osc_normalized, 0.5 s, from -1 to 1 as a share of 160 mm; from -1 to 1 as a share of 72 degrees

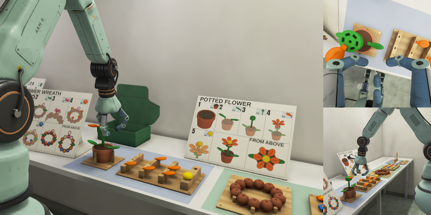R 468 88 150, 19 4 -98, -23 -97 -9, 44, tips 0 -30 133, 26 15 133, -26 15 133. Base. Camera -310 -501 457, 88 42 -21, 44 -90 3

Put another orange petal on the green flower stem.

[-0.010, -0.414, -0.316, -0.215, 0.096, 0.704, 0.38, 0.000, 0.000, 0.000, 0.000, 0.000, 0.000, 0.000, 0.000, 0.000, 0.000, 0.000, 0.000]
